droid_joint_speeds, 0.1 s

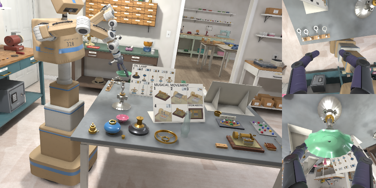R joints 110 -2 -124 72 -39 14 39, 521 5 295, 30 32 -90, -72 70 1, 113, tips 0 -64 147, 0 65 147. L joints 143 42 -121 130 -72 32 -92, 300 289 392, 0 1 -100, 9 -100 -1, 52, tips 0 35 145, 0 -34 146. Torso joints 588. Base. Camera 1019 -1553 766, -20 91 -36, 96 25 10

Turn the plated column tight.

[-0.11, -0.02, -0.03, -0.04, 0.04, -0.07, -0.04, 0.22, 0.000, 0.000, 0.000, 0.000, 0.000, 0.000, 0.00, 0.00, 0.00, 0.00, 0.00, 0.00, 0.00, 0.59, 0.000, 0.000, 0.000, 0.000, 0.000, 0.000, 0.000, 0.000, 0.000, 0.00]
